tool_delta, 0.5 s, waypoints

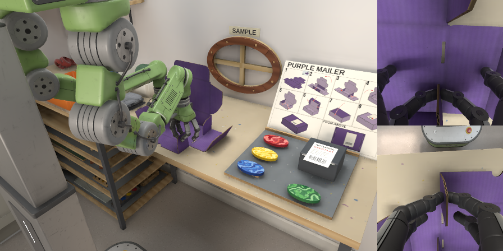R -58 625 951, 0 100 0, -77 0 64, 0, tips 18 0 144, 18 14 143, -18 29 147, -18 -28 146. L -157 667 1168, 2 100 2, -77 0 63, 125, tips 18 68 146, 18 -73 145, -18 -7 140, -18 6 140. Base. Camera 682, -4 51 86, 100 7 0

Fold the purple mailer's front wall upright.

R490501496500500501500t500516489i500483491m500500500r500500500 L506503520502501501485t501498500i500506502m500513493r500488494 B500500500
